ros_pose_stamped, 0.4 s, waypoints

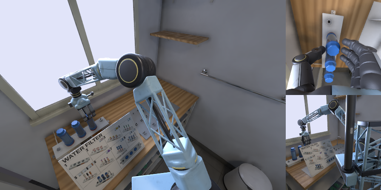R 578 549 1019, -7 -5 -100, -73 -67 8, 49, tips 0 -38 176, 30 35 178, 0 35 178, -30 35 178. Base. Camera 25 195 1638, 76 -8 -64, -10 -99 0
pose: {position: {x: 0.5785, y: 0.5492, z: 1.0192}, orientation: {x: 0.915, y: -0.402, z: -0.021, w: 0.036}}
gripper: {position: 0.0493}
thumb: {thumb_x: 0.0000, thumb_y: -0.0375, thumb_z: 0.1758}
index: {index_x: 0.0303, index_y: 0.0348, index_z: 0.1778}
middle: {middle_x: 0.0000, middle_y: 0.0351, middle_z: 0.1781}
ring: {ring_x: -0.0303, ring_y: 0.0347, ring_z: 0.1778}
base: {forward: 0.0000, left: 0.0000, turn_left: 0.000}

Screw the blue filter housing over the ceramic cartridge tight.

pose: {position: {x: 0.5788, y: 0.5502, z: 1.0194}, orientation: {x: 0.913, y: -0.405, z: -0.021, w: 0.037}}
gripper: {position: 0.0412}
thumb: {thumb_x: 0.0000, thumb_y: -0.0320, thumb_z: 0.1758}
index: {index_x: 0.0303, index_y: 0.0298, index_z: 0.1778}
middle: {middle_x: 0.0000, middle_y: 0.0296, middle_z: 0.1781}
ring: {ring_x: -0.0303, ring_y: 0.0297, ring_z: 0.1778}
